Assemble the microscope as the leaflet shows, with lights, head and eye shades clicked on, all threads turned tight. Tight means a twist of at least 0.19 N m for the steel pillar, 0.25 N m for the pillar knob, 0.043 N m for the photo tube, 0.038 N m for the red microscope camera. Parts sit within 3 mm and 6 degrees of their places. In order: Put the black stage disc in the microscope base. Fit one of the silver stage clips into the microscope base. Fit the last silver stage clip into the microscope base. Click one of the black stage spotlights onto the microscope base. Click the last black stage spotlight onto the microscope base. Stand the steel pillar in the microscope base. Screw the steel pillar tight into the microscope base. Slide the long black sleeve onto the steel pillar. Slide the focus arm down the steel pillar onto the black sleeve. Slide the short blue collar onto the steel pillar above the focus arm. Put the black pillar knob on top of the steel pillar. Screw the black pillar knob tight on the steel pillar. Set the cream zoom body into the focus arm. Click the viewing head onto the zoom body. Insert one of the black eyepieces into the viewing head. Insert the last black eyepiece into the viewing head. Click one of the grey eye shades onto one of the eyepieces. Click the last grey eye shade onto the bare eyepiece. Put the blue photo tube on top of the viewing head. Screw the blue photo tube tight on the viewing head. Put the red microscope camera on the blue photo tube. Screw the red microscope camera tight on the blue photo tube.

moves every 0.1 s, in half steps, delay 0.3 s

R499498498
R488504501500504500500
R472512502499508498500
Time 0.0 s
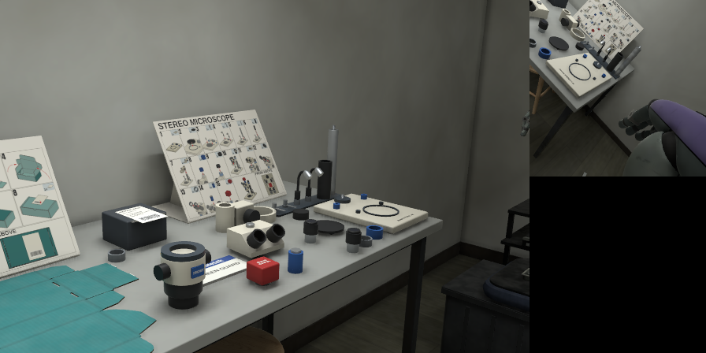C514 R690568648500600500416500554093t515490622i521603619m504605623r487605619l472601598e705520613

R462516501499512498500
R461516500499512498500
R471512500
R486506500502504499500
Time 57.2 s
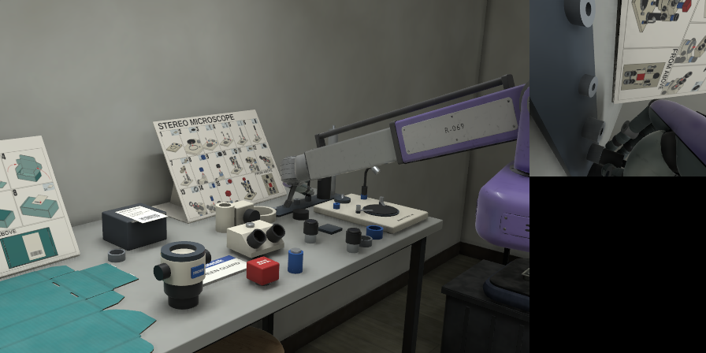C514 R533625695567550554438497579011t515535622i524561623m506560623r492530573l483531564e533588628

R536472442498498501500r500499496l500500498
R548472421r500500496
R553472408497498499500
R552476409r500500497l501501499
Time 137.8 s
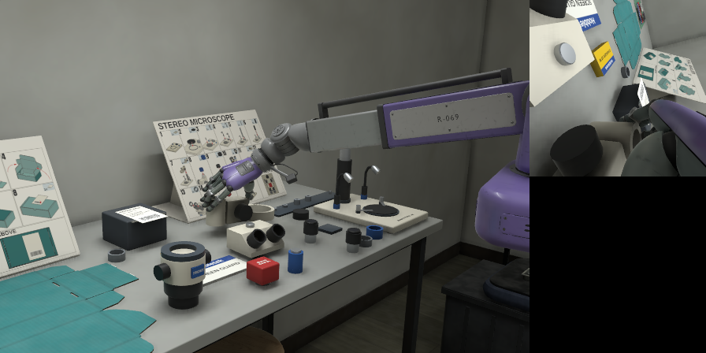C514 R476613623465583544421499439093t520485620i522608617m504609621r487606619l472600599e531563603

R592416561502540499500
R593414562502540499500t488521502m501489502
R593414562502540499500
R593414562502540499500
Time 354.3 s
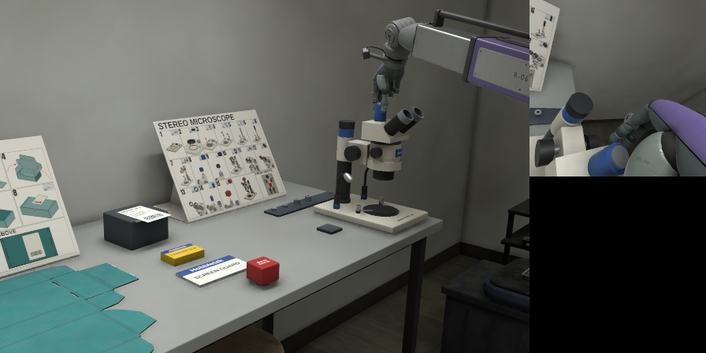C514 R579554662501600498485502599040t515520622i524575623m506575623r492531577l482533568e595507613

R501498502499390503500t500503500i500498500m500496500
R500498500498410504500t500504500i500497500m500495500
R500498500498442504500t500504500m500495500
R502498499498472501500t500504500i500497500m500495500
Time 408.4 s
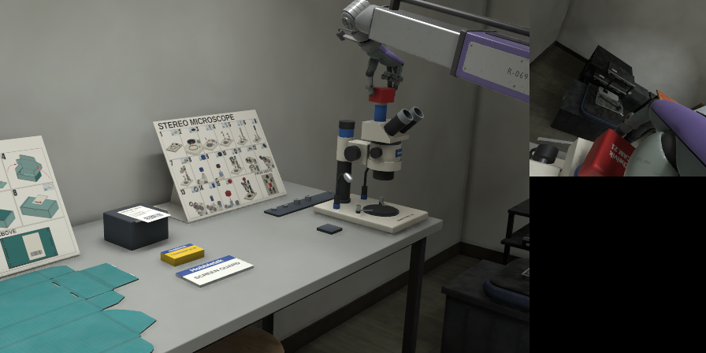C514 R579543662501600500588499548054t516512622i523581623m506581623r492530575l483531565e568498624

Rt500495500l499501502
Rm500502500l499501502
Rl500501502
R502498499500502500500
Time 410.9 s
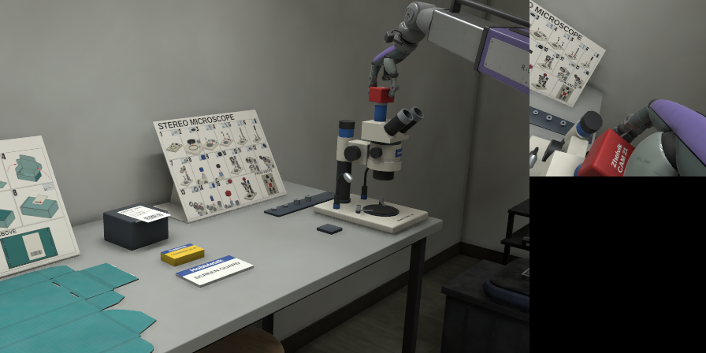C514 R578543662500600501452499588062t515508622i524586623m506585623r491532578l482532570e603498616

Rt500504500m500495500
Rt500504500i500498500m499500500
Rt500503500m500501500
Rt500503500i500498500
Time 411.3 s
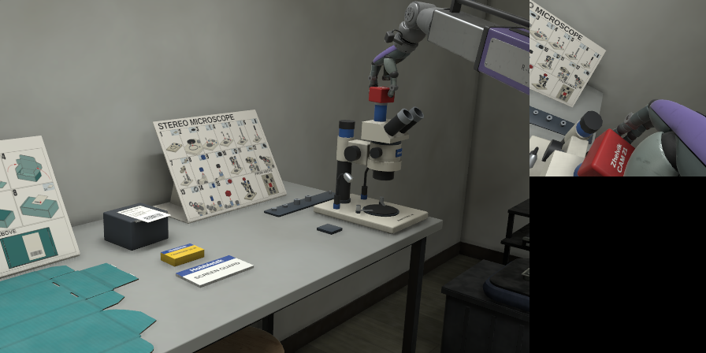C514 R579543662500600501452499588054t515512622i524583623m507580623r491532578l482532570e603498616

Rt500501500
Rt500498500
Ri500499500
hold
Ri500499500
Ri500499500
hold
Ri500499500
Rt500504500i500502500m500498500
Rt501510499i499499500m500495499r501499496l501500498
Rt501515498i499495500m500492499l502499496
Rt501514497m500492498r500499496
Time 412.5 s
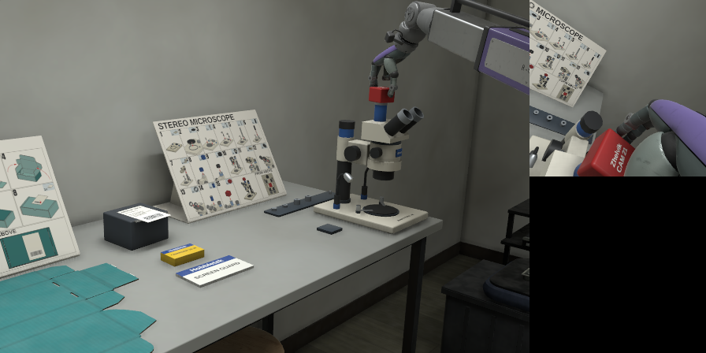C514 R579543662500600501452499588052t515513622i524580623m507580623r491532578l482532570e603498616

Rm499491498r500499496l501499496
Ri500495499r500499496l501499496
Rr500499496l501499496
Rt500514498i500495500r500499496l501500496
Ri500496500r500499496l501500497
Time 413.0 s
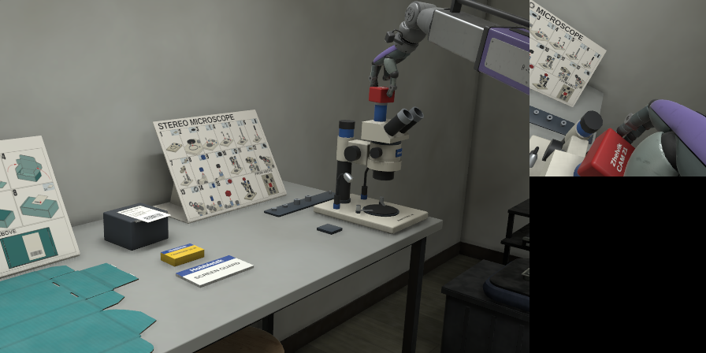C514 R579543662500600501452499588047t515517622i523580623m506579623r492530574l483531565e603498616

R499498498500512500500r500499496l500500497
R499498498500532500500r500499496
R501498497500556500500
R501498497500578500500r500500496l500501499
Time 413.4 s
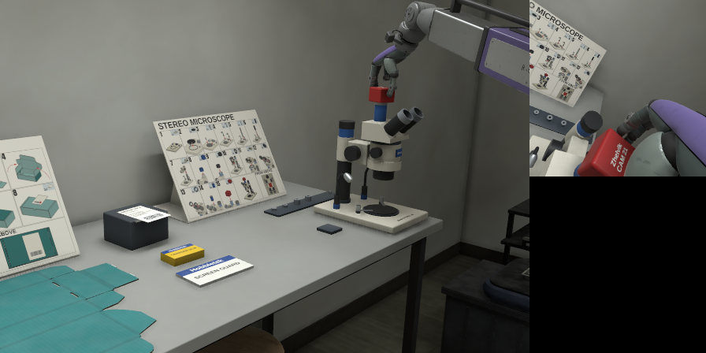C514 R579543662500600501452499588047t515516622i523580623m506579623r492529570l484530560e603498616

R500498500500594500500
R500498500502598499500
R500498500502588499500
R500498500502570499500
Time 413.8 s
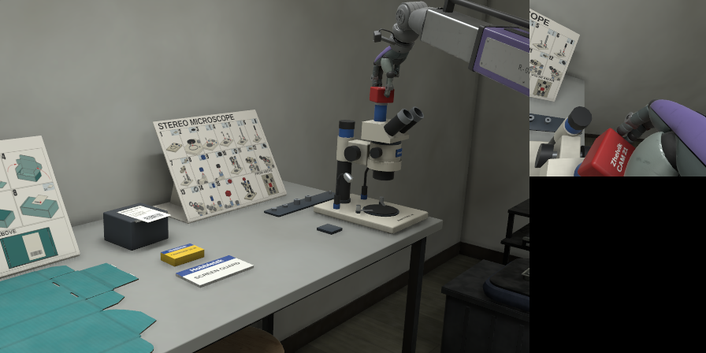C514 R579543662500600500484500599047t515517622i523580623m506579623r492528566l483530557e596498612

R500498500499548498500
R502498499499530498500
R502498499499522498500
R502498499502518499500
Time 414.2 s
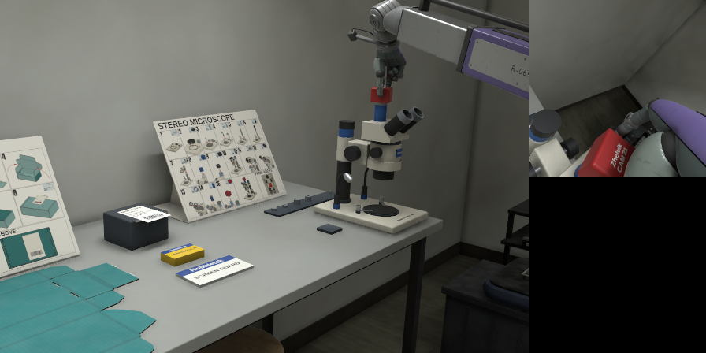C514 R579543662499600501542500591047t514516622i523579623m506579623r492528565l483531557e582498613

R502498499500518500500
R502498499500516500500
R502498499500514500500
R502498499500512500500
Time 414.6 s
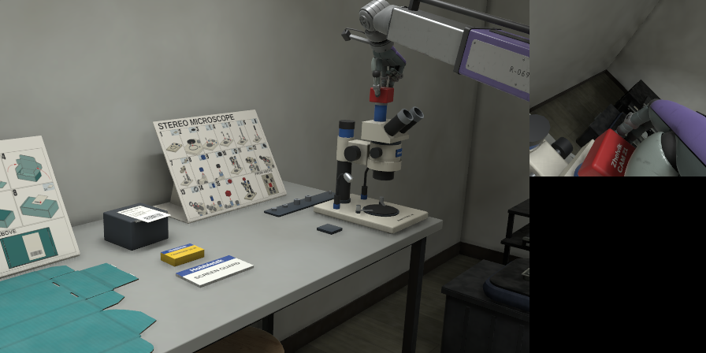C514 R579543662500600500558500582047t514516622i524579623m506579623r492528565l483531557e577498615

R502498499500512500500t503514497m500492498r500500498
R502498499500512500500
hold
R502498499
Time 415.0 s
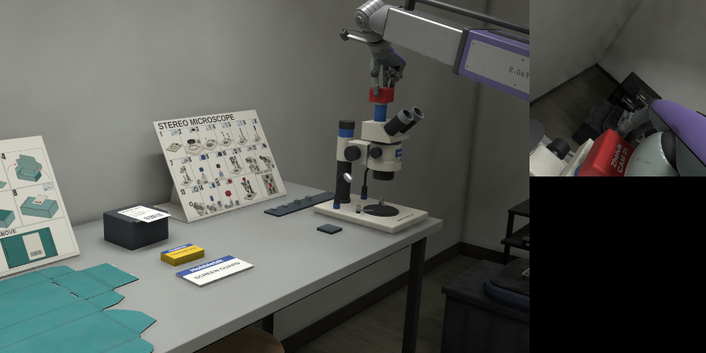C514 R579543662500600500565500576047t514516622i524579623m506579623r492528565l483531557e575498617

R502498499500500500500
hold
Rt505514497i499496500m500491498
hold
hold
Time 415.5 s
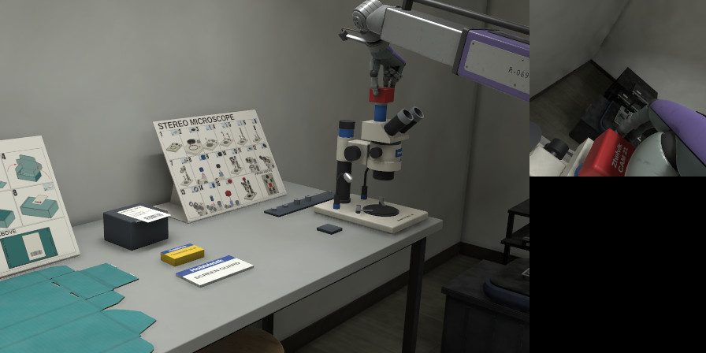C514 R578543662500600500569500573047t513517622i524579623m507579623r492528564l483531556e574498618

Rt504510498i499497500m499493499
R502498499500502500500t501504500i500499500m500498500r500500499
Rt499500500i500501500m500501500r500500501
Rt500499500r499500500
Ri500501500m500501500r500500499
Rt501499500i500502500m500501500r500500499
Rt501497500i500503500m500503500
Rt501493500i500506500m500505500r500500503l500500504
Rt501495500m499504500
Rm499503500r499502508l500500509
Rr499502507l500500505
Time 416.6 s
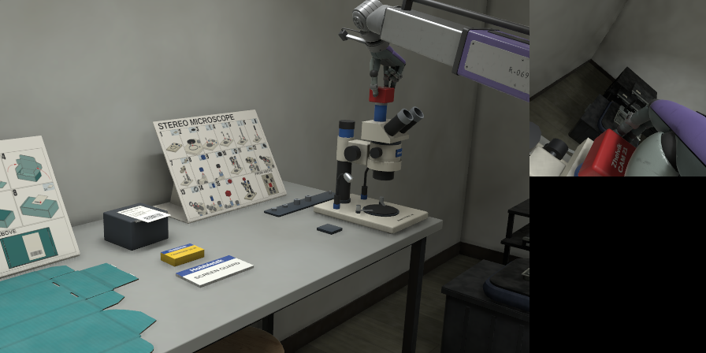C514 R579543662500600500569500572055t513513622i524583623m507583623r492528565l483531557e574498618

Rt501500500r500501505l500500506
Rr500501503l500500504
R502490499r500501503l500500504
R502476499r499501503l500501502
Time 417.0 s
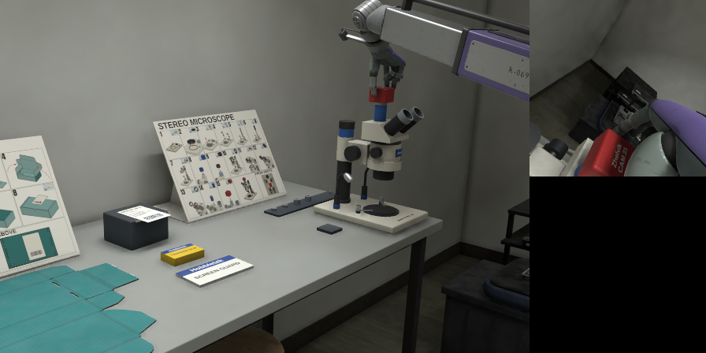C514 R579543662500600500569500572063t514509622i524587623m506587623r492530574l482531565e574498618

R503468498500494500500l500501502
R505472497500486500500l500501502
R509480496500474500500t500503500i500497500m500497500l500501502
R514482495500462500500t500504500i500495500m500495500
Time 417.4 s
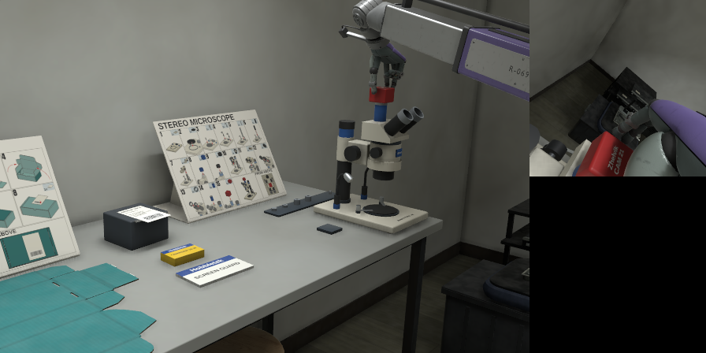C514 R579540662500600500569500572063t515509622i524587623m506587623r491531578l482531569e574496618

R518482495501450502500m500495500
R521484495501444502500t500503500i500496500m500495500
R525486495500440500500i500495500m500495500
R528488495500440500500t500502500m500495500
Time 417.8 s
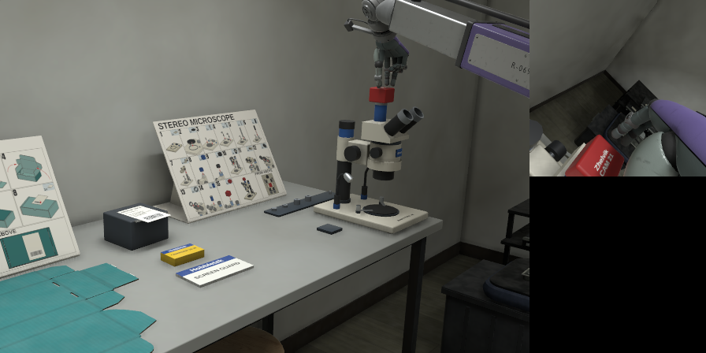C514 R580536662500600500553500585056t515512622i524583623m506583623r491531579l482532570e579493615

R537496497501442502500t500503500i500495500m500495500
R546508500501442502500t500503500i500495500m500495500
R555524504501442502500t500503500i500495500m500495500
R568540507498442501500t500503500i500494500m500495500
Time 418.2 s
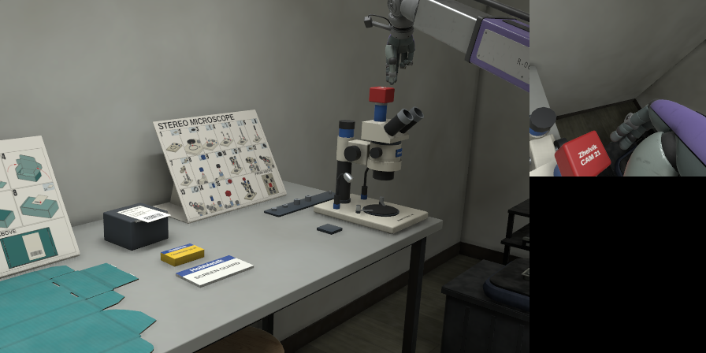C514 R585534661500600500515500599048t515514622i524578623m506577623r491531579l482532570e592491611

R571548508498442501500t500503500i500494500m500495500
R565546507500440500500t500504500i500494500m500495500
R553540503501442502500t500505500i500494500m500495500
R543532502500446500500t500505500i500494500m500495500
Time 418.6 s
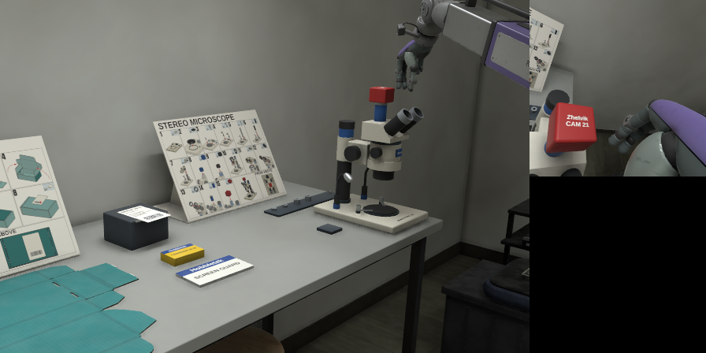C514 R597540662500600500475500597037t515518622i524571623m506570623r491531579l482532570e611495612

R536526503500452500500t499505500i500494499m500495500
R527522501500462500500t499505500i500494499m500495500
R521520498498470501500t500505500m500495500
R513522498498478501500t500505500m500495500
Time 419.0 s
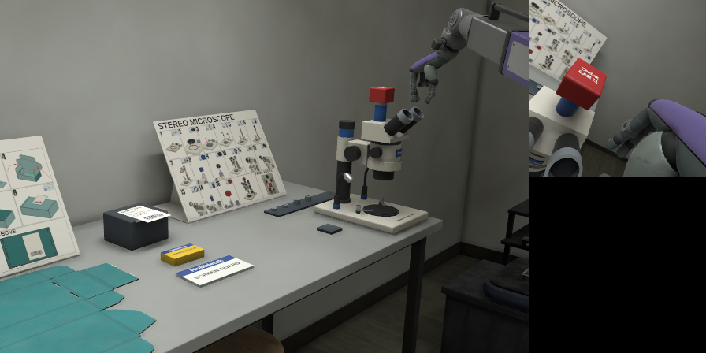C514 R607548663500600500440500580025t516523622i524563623m506564623r491531579l482532570e628502618

R507524500500486500500t500505500i500497499m500495500
R502526499t500505500i500496499m500495500
R501520497t500505500m500495500
R501510497t500506500i500503501m500496500
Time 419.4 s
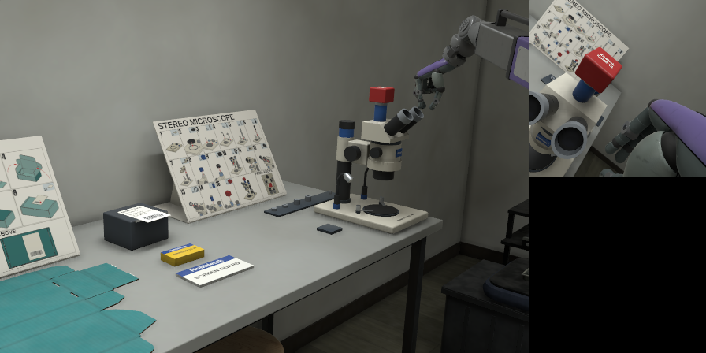C514 R610552663500600500425500566013t515529622i524558622m506558623r491531579l482532570e635506623

Rt500505500i500501500
Rt500505500i500496499
Rt500505500i500497499
Rt500505500i500502501
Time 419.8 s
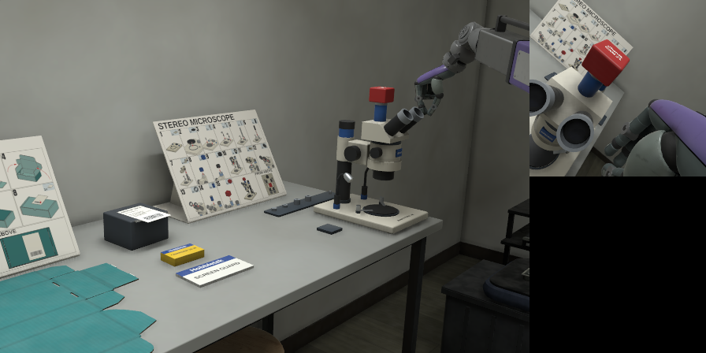C514 R610556663500600500424500565003t515536622i524557622m506552623r491531579l482532570e636509623

R497498495t500505500i500501500
R494498492t500501500i500499500
R493498490t501507497i499495499m500496498r500500498l501500500
R493498490t502516492i498491497m499491495r501499496l501500497
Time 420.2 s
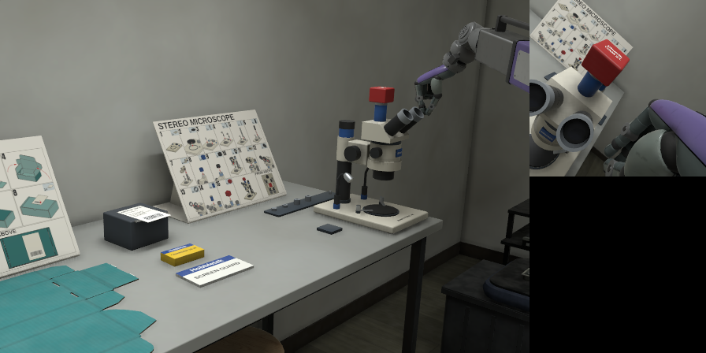C514 R610556663500600500425500566000t515541622i524556621m506552623r491531579l482532570e636509623

R492500491t503524487i497488495m498487493l502499496
R492500491t502516492i498492497m499491495r500499496l502499496
R492498491t500506497i499497499m499497498r500499496l502500496
R492498488t499501499i501500500m498500500r500499496l501499496
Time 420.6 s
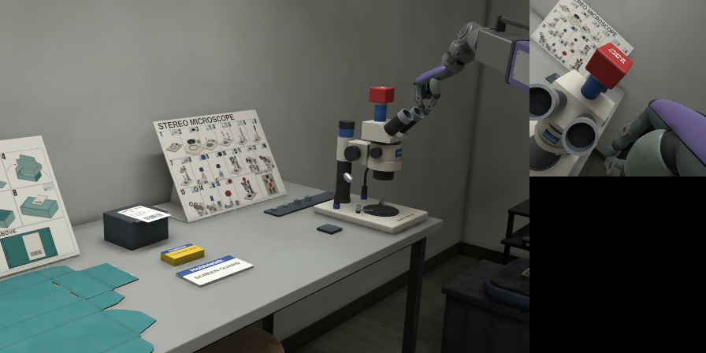C514 R609556661500600500425500566000t516544621i523552620m506550622r491531577l482532568e635509621

R492498488t500501499r500499496l500499497
R493498490m499500500r500499496l500500498
R493498490l500501500
R493498490r500500498l500501501
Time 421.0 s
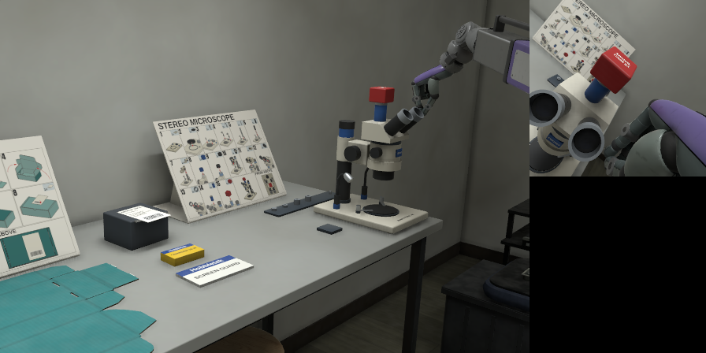C514 R607556660500600500425500566000t516543621i524553621m506550622r492530572l484531563e634509620

R493500490i499500500m500499500l500500502
R501500502l500500502
hold
Rr500500499
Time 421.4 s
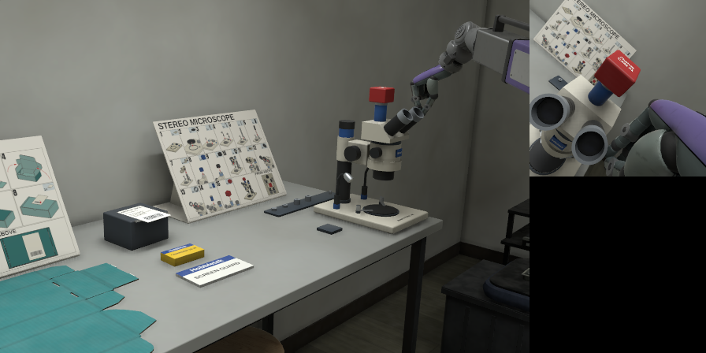C514 R606556658500600500425500566000t516543621i524552620m505550622r492529570l483531562e633509618

R501498497m501499499
Rt500503499i500498499
hold
hold
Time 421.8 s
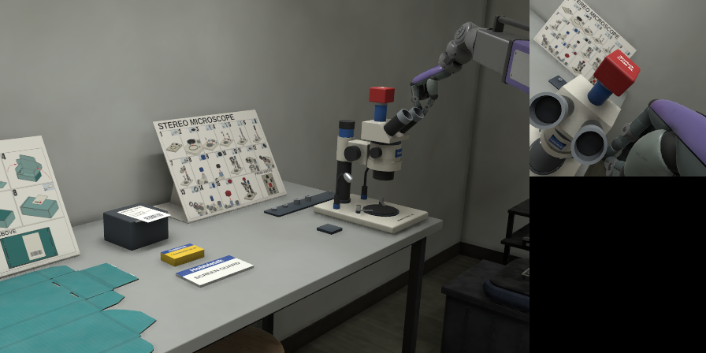C514 R606556659500600500425500566000t516543621i523553621m505550623r492529570l483531562e633509619

R499498498
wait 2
Rt499500501i500509503m500501501r499502508l499502508
Rt499501501i500507502
Ri500504501
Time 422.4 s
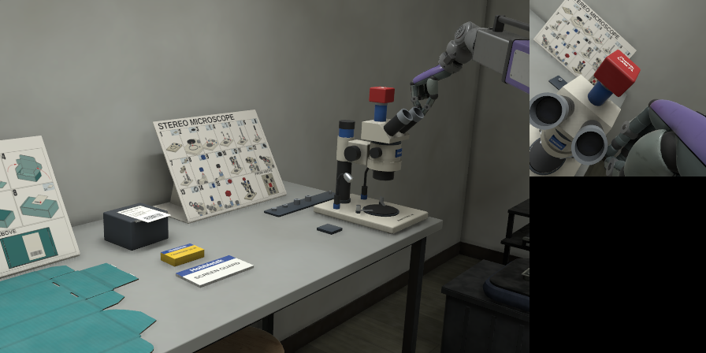C514 R606556659500600500425500566000t516543621i524553620m506550622r492529570l483531562e633509618

Ri500499500
Ri500499500l501500501
hold
R499500496i500497500
Ri500495499
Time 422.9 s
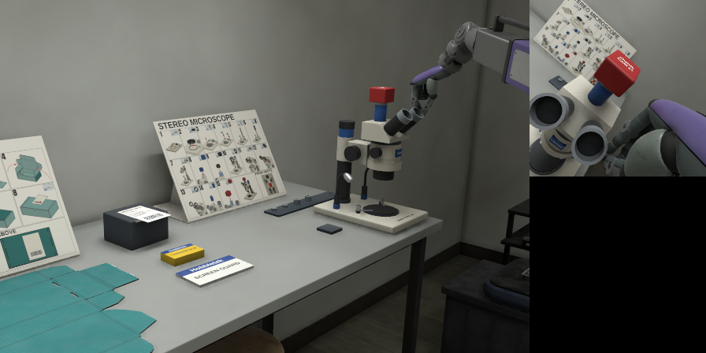C514 R606556659500600500425500566000t516544622i524559622m506552623r491531578l481533570e633509618

R499498498i500495499
Rt499501499i500499500m500498499
Rt499505498i499499500m500497499r500499497l501500498
Rr500499496l501499497
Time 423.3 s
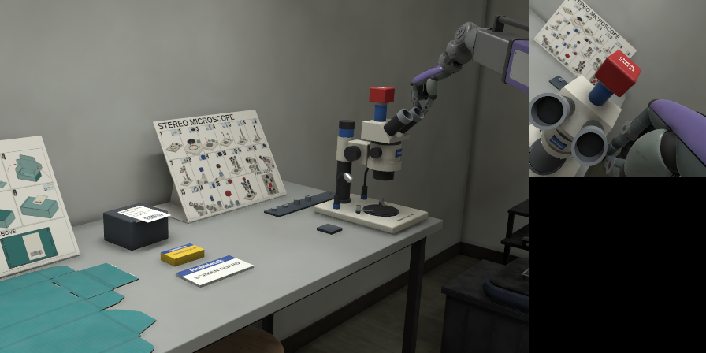C514 R606556658500600500425500566000t516544622i524556621m506552623r491531578l482532570e633509618

Rr500499496l501499496
R501498497r500499496l501499497
Rr500499496l501500497
Rr500499496
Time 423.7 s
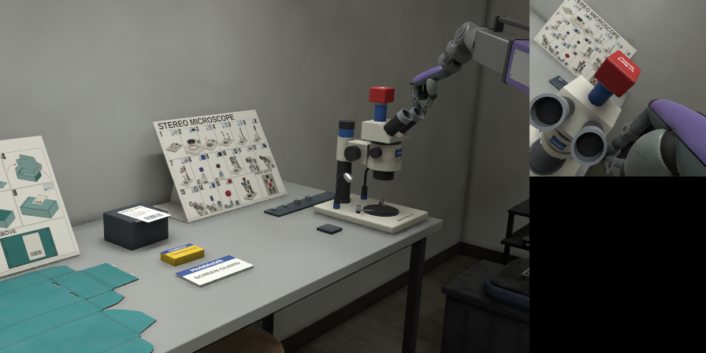C514 R606556658500600500425500566000t516544622i523555621m507551623r491531577l482532568e632509618

R499500498r500500497
Rr500500497
hold
hold
hold
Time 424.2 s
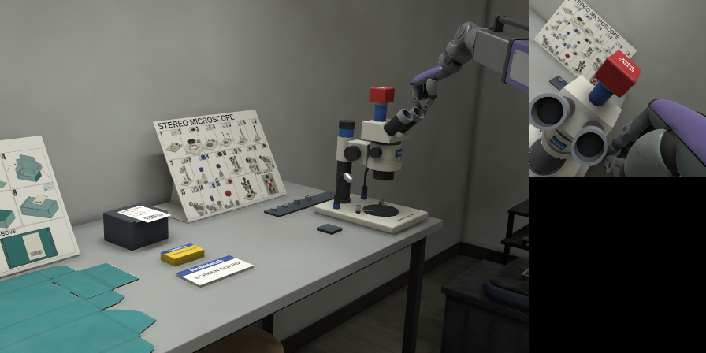C514 R606556658500600500425500566000t516544622i523555621m507551623r492530572l483531564e632509618

R498498497
Rt500504498
hold
Rm499498498
Rm499498499
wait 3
R499498496
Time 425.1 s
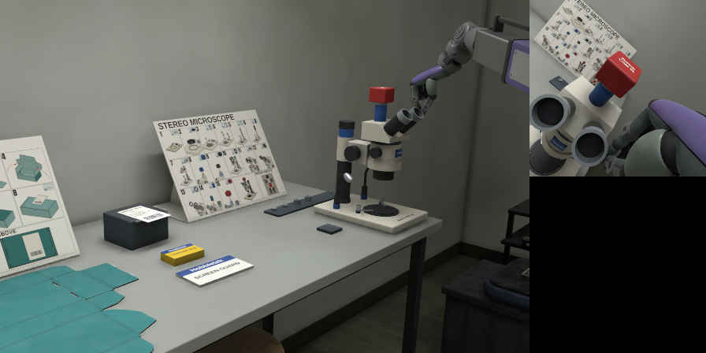C514 R606556658500600500425500566000t516544621i523555621m506551623r492530571l483531563e632509618

Rt499504499m500498499
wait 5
R498498497
hold
hold
R510500510
R522496521500502500500
R531484513500514500500t499495500i501506501m501507500r500500501l500500502
R530468494500528500500t499477502i501514502m501521502r500501503
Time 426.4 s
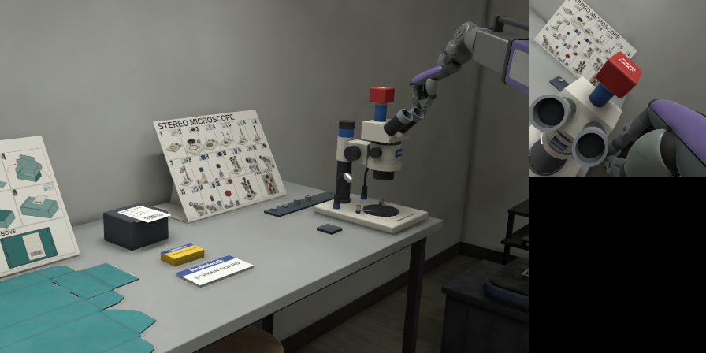C514 R606556658500600500425500566000t516544622i523555621m506551623r492530571l483531563e632509618

R529452471500544500500t499467501i500523502m501528501r500500505l499502504
R529442457500554500500t499472500i499518501m499520499r500501503l500502504
R525436440502558499500i500516499m499515498r500501504l500501505
R522434429502558499500t500494499i500509499
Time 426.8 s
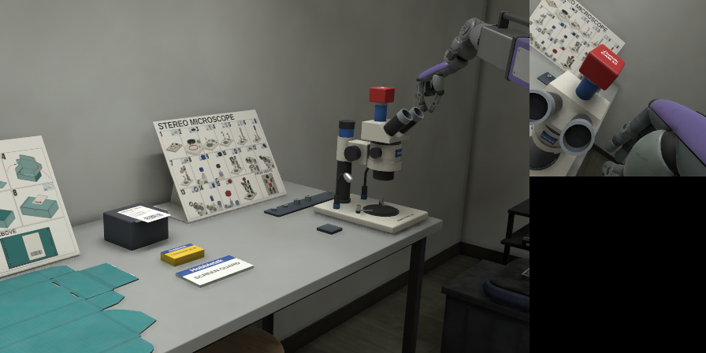C514 R611552659500600500433500575018t515531623i524565623m507565625r492530573l482531565e635507618

R518440430499554498500
R515450437499550498500
R512460451499542498500
R512468461500532500500
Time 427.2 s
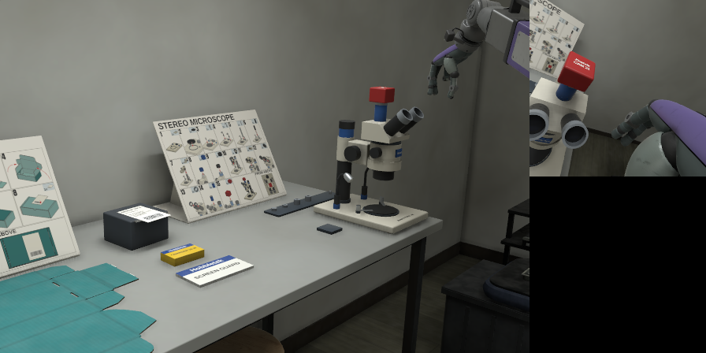C514 R617539648499600500467499595059t515510622i524584623m506585623r492531578l482532570e633498601

R509478474500522500500
R505484482499516498500
R502492492
hold
